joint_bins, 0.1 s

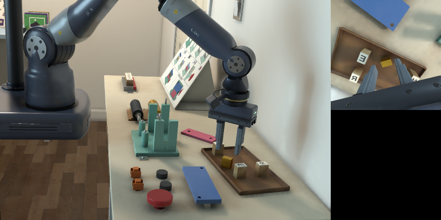R joints 30 54 70 0 56 99, 527 -272 66, 0 0 -100, -77 63 0, 40. Torso joints 485. Base. Camera 178 -1232 490, 17 93 -32, 98 -16 7

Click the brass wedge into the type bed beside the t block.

128 128 128 128 128 128 93 128 128 128 128
